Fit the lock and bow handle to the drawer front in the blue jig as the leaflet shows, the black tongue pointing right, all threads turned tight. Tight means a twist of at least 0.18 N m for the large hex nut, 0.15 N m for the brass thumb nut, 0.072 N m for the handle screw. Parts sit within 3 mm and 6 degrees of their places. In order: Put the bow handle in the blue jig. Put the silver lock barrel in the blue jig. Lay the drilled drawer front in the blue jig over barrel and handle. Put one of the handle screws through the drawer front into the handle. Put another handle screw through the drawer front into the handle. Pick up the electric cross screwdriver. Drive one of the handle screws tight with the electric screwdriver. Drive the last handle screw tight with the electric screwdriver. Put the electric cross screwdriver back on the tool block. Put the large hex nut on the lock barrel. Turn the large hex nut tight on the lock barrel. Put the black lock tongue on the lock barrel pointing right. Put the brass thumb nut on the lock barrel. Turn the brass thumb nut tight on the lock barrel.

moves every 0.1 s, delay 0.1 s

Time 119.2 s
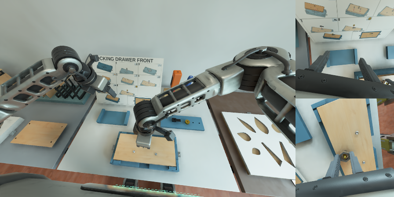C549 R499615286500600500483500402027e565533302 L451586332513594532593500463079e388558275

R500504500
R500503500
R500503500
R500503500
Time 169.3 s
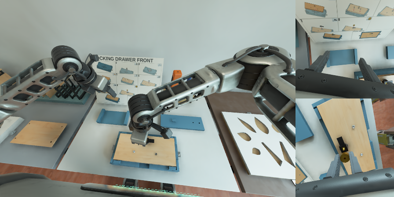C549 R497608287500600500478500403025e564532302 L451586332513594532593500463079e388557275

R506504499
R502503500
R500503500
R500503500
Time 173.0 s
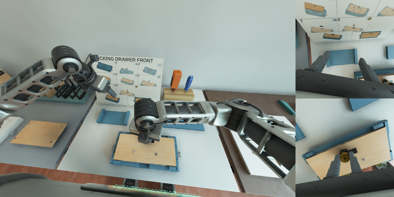C549 R499612287500600500593500464025e571567290 L451586332513594532593500463079e388557275

R500503499499534500500
hold
hold
hold
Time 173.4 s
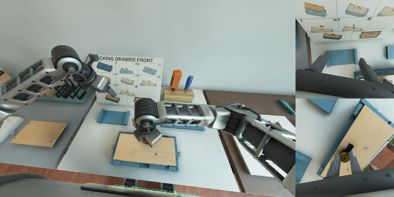C549 R499612287500600500565500424025e570570288 L451586332513594532593500463079e388557275

R500500500500500500500
hold
hold
hold
R500500500500500500510
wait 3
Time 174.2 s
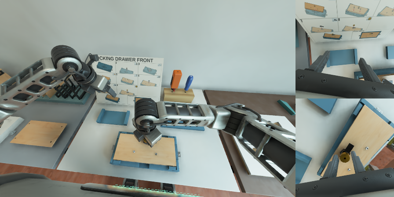C549 R499612286500600500565500424035e570570288 L451586332513594532593500463079e388557275

R500501500500492500500
R499502499500471500500
R500502499500454500500
R500501500499447500500
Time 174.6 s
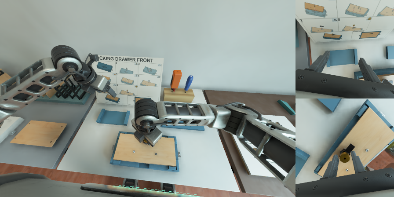C549 R499613286500600500577500437035e570569289 L451586332513594532593500463079e388557275

R500500500499445500500
R500500500500445500500
R500500500500445500500
R500499500500445500500
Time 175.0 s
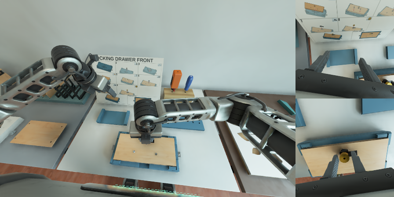C549 R499613286500600499599500511035e571561293 L451586332513594532593500463079e388557275

R500499500500445501500
R500500500500445501500
R500500500500446500500
R500500500500446500500
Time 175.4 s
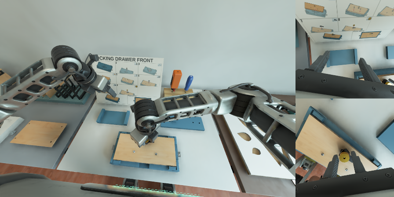C549 R499613286500600500561500579035e571555296 L451586332513594532593500463079e388557275

R500500500499445500500
R500500500500445500500
R500500500500445500500
R500500500500445500500
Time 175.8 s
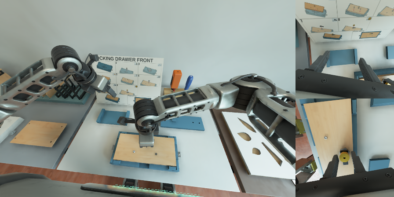C549 R499613286500600500485500599035e570548298 L451586332513594532593500463079e388557275

R499500500500445500500
R500500500500445500500
R500499500500446500500
R500499500499446500500
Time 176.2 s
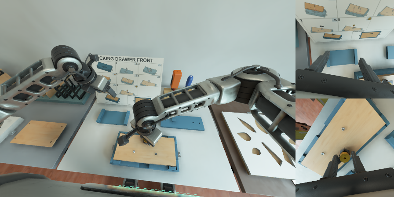C549 R499613286500600500418500558035e568543300 L451586332513594532593500463079e388557275

R500500500499445500500
R500500500500445500500
R500500500500445500500
R500500500500445500500
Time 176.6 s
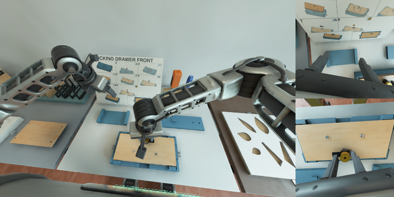C549 R499612286500600500402500481035e567538301 L451586332513594532593500463079e388557275

R500500500500445500500
R500500500500445500500
R500500500500454500500
R500500500500474500500
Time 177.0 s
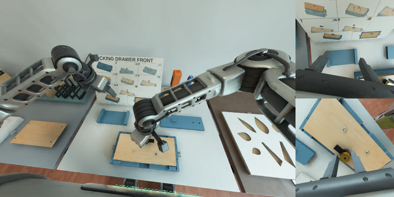C549 R499613286500600500446500416035e566534302 L451586332513594532593500463079e388557275

hold
hold
R500500500500501500465
hold
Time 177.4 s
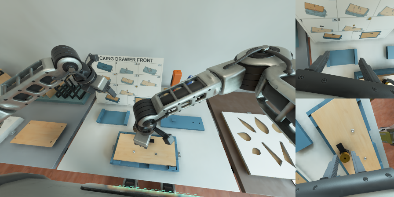C549 R499613286500600500466500406035e565533302 L451586332513594532593500463079e388557275

hold
hold
R500500500500508500500
R500500500500529500500
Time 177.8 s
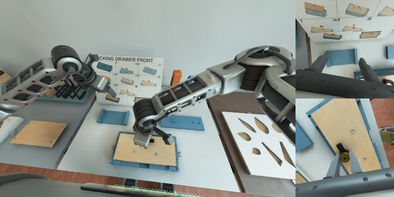C549 R499613286500600500465500406025e565533302 L451586332513594532593500463079e388557275

R500500500500547500500
R500500500500554500500
R500500500500554500500
R500500500500554500500
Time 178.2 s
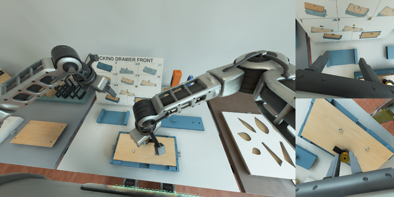C549 R499613286500600500420500440025e566536301 L451586332513594532593500463079e388557275

R500500500500555500500
R501500501500555500500
R501500501500555500500
R501500501500555500500
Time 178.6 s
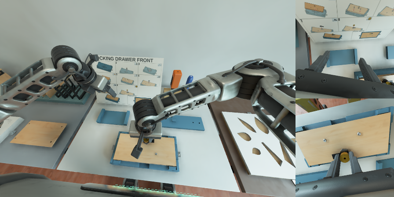C549 R499613286500600500401500515025e568541300 L451586332513594532593500463079e388557275

R501500500500555500500
R501500500500555499500
R501500500500555499500
R501500500500555500500
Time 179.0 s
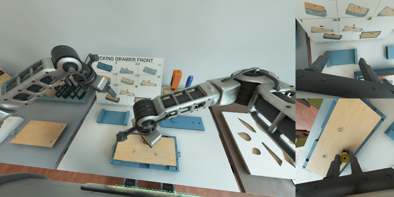C549 R499613286500600500443500582025e569546299 L451586332513594532593500463079e388557275

R501500500500555500500
R501500500500555499500e501510497
R501500500500555499500
R501500500500555499500
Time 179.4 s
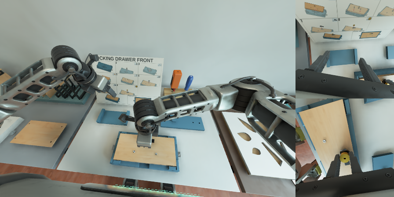C549 R499613286500600500529500596025e570552297 L451586332513594532593500463079e388557275

R501500500500555500500
R501500500500555500500
R501500499500555500500
R501500499500555500500
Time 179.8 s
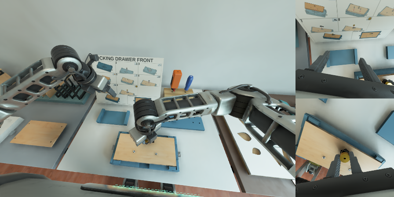C549 R499613286500600500584500554025e571557295 L451586332513594532593500463079e389557275

R501500499500554500500
R501500499499554500500
R501500499499555500500
R500500499500555500500
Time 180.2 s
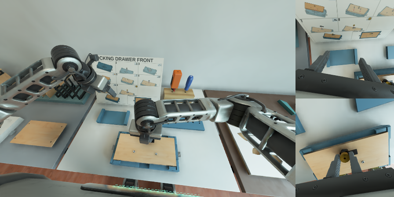C549 R499613286500600499594500467025e571566290 L451586332513594532593500463079e389557275

R500500499500546499500
R500500500500526500500
hold
hold
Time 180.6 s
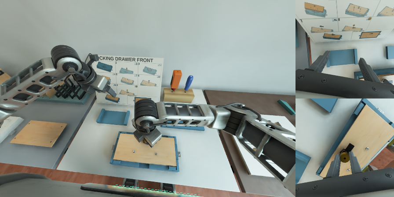C549 R499613286500600500564500423025e570570288 L451586332513594532593500463079e388557275

R500500500500500500510
hold
R500500500500498500500
R500500500500481500500
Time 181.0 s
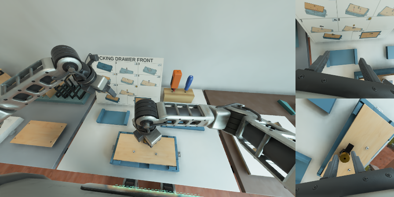C549 R499613286500600500564500423035e570570288 L451586332513594532593500463079e388557275

R500500500500460500500
R500500500500449500500
R500500500500446500500
R500500499500445500500
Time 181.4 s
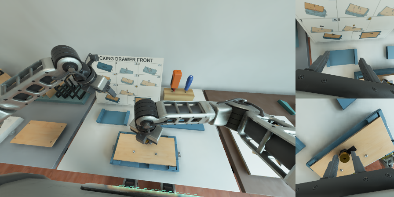C549 R499613286500600500596500471035e571564292 L451586332513594532593500463079e388557275

R500500500500445500500
R500500500500445500500
R500500500500445500500
R500500500500445500500
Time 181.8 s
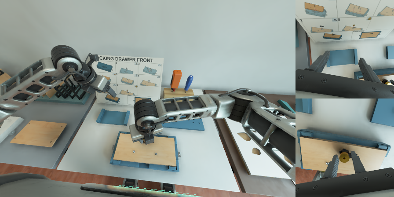C549 R499613286500600500592500540035e571558295 L451586332513594532593500463079e388557275

R500499500500446500500
R500499500500446500500
R500500500499445500500
R499500500499445500500
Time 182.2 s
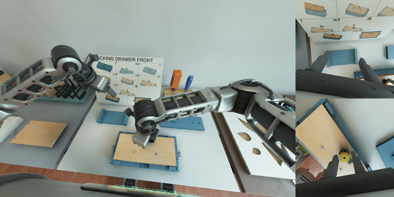C549 R499613286500600500535499594035e570552297 L451586332513594532593500463079e388557275

R500500500500445501500
R500500500500445501500
R500500500500445500500
R500500500500445500500
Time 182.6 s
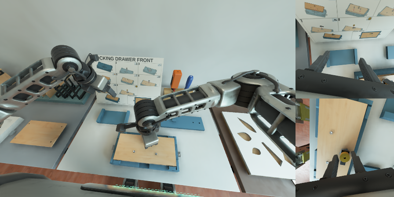C549 R499613286499600500456500590035e570546299 L451586332513594532593500463079e388557275

R500500500500446500500
R500500500500446500500
R500500500500445500500
R500500500500445500500
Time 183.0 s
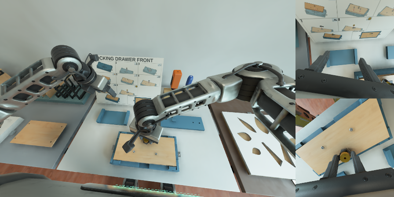C549 R499613286500600500405500531035e568541300 L451586332513594532593500463079e388557275

R500500500500445500500
R500500499500445500500
R500500500500445500500
R500500500500445500500
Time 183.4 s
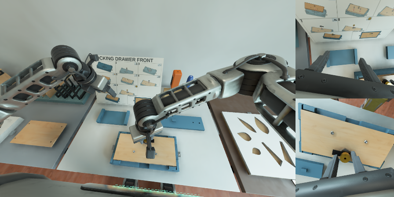C549 R499613286500600500412500453035e567536301 L451586332513594532593500463079e388557275

R500500500500447500500
R500500500500464500500
R500500500500485500500
hold
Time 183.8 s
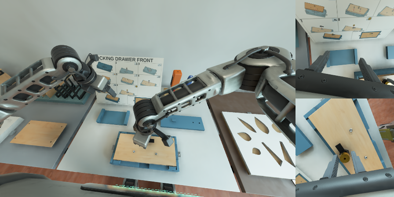C549 R499613286500600500463500407035e565533302 L451586332513594532593500463079e388557275

R500500500500500500465
hold
hold
hold
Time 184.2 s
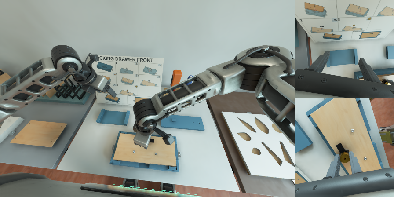C549 R499613286500600500466500406025e565533302 L451586332513594532593500463079e388557275

R500500500500501500500
R500500500500518500500
R500500500500540500500
R500500500500552500500e502507499
R500500500500554500500
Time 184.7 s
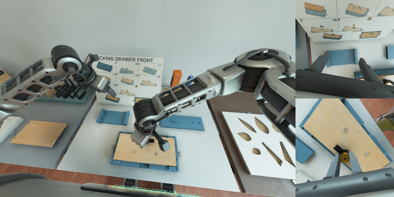C549 R499613286500600500434500425025e566534301 L451586332513594532593500463079e388557275

R500500501500555500500
R500500501500555500500
R500500501500555500500
R500500501500555500500
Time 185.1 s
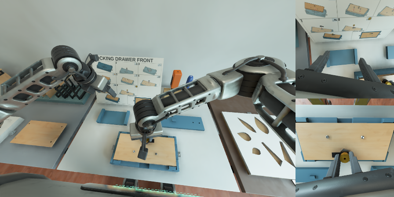C549 R499613286500600500400500496025e567538301 L451586332513594532593500463079e388557275

R501500501500555500500
R501500501500555500500
R501500501500555500500
R501500501500555500500
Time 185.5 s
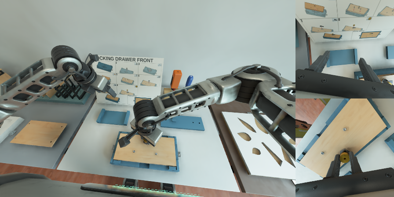C549 R499613286500600500428500569025e569543300 L451586332513594532593500463079e389557275

R501500500500555500500
R501500500500555500500
R501500500500555500500
R501500500499555500500
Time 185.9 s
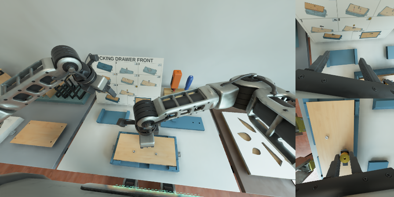C549 R499613286500600500500500600025e570549298 L451586332513594532593500463079e389557275

R501500500499555500500
R501500500500555500500
R501500500500555500500e502512495
R501500499499554500500
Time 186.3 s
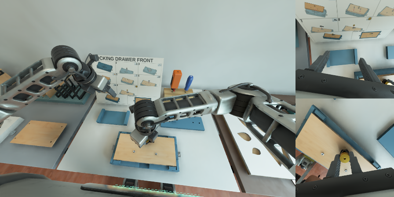C549 R499613286500600500572500569025e571555296 L451586332513594532593500463079e388557275

R501500499499554500500
R501500499499555500500
R501500499499555500500
R501500499500555500500
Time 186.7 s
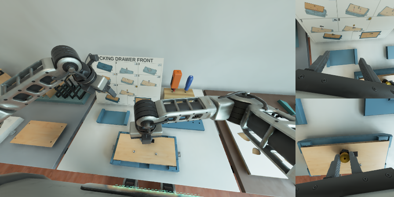C549 R499613286500600500600500496025e571561293 L451586332513594532593500463079e388557275

R500500499500555500500
R500500499499553500500
R500500499499536500500
R500500499500515500500
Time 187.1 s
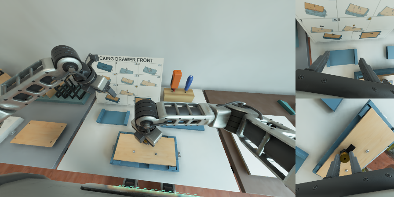C549 R499613286500600500569500428025e571569289 L451586332513594532593500463079e388557275

hold
hold
R500500500500500500510
hold
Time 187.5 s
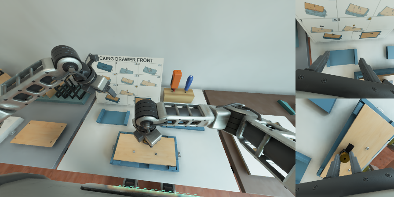C549 R499613286500600500564500424025e571570288 L451586332513594532593500463079e388557275

hold
hold
R500500500500499500500
R500500500500482500500
R500500500500460500500
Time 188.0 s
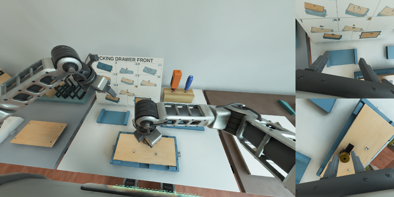C549 R499613286500600500567500426035e571570288 L451586332513594532593500463079e388557275

R500500500500448500500
R500500500500446500500
R500500500500446500500
R500500500500445500500
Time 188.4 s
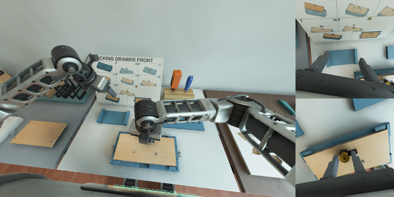C549 R499613286500600500600500490035e571564292 L451586332513594532593500463079e388557275

R500500500500445500500
R500500500500445500500
R500500500500445500500
R500500500500445501500
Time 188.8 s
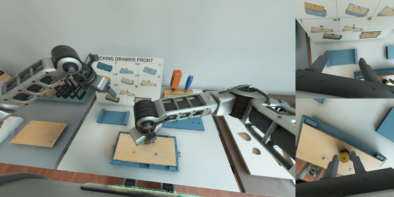C549 R499613286500600500576500565035e571557295 L451586332513594532593500463079e388557275

R500499500500446501500
R500500500500446500500
R500500500500445500500
R500500500500445500500
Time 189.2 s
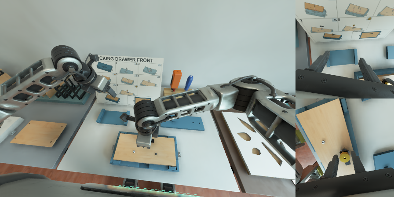C549 R499613286500600500495500600035e570549298 L451586332513594532593500463079e388557275

R500500499500445500500
R500500500500445500500
R500499500500445500500
R500500500500445500500
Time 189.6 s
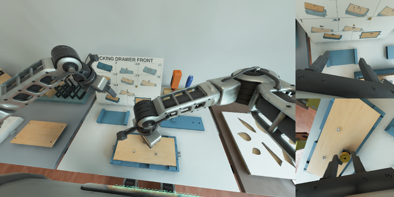C549 R499613286500600500432500573035e569545299 L451586332513594532593500463079e388557275

R500500500500446500500
R500500500500446500500
R500500500500445500500
R500500500500445500500
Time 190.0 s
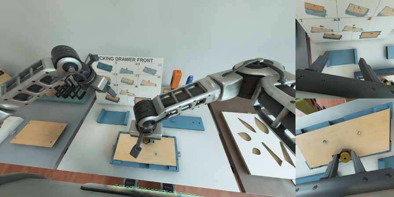C549 R499613286500600500400500502035e568540301 L451586332513594532593500463079e388557275

R500500500500445500500
R500500500500445500500
R500500500500445500500
R500500500500447500500
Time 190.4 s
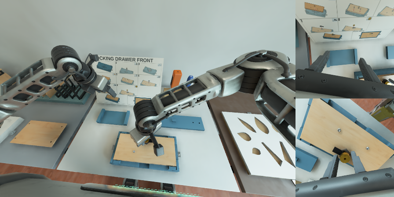C549 R499613286500600500437500422035e566534301 L451586332513594532593500463079e388557275

R500500500500464500500
R500500500500484500500
hold
R500500500500500500465
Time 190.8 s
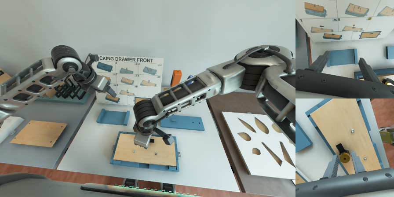C549 R499613286500600500467500406035e565532302 L451586332513594532593500463079e388557275

hold
hold
hold
R500500500500502500500
R500500500500518500500
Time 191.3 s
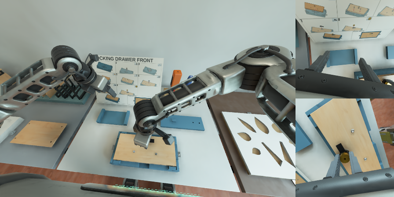C549 R499613286500600500466500406025e565532302 L451586332513594532593500463079e388557275

R500500500500540500500
R500500500500552500500
R500500500500554500500e503507499
R500500501500555500500
